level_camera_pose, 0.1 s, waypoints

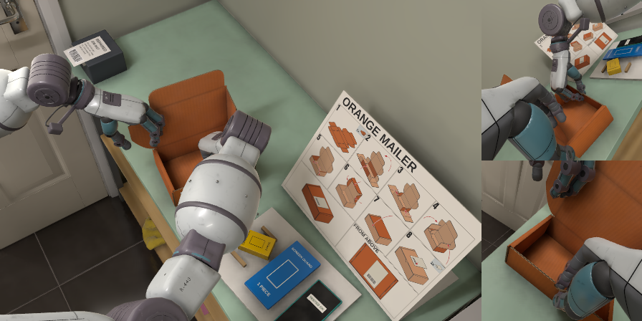R -54 1083 731, 8 99 -12, -53 15 84, 0, tips 23 47 152, 30 65 154, 6 63 152. L -240 986 769, 16 99 4, -98 16 -12, 44, tips 22 -25 153, 30 -90 154, 6 -90 155. Base. Camera 1932, 0 81 58, 100 0 0
R487771433508599488447515584000t500500500i500500500m500500500 L440747442516599504402516488044t500500500i500500500m500500500 B500500500

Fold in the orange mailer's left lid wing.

R487774432508599487448515584001t502528488i499481492m500494497 L437747449516599499402516512044t499499500
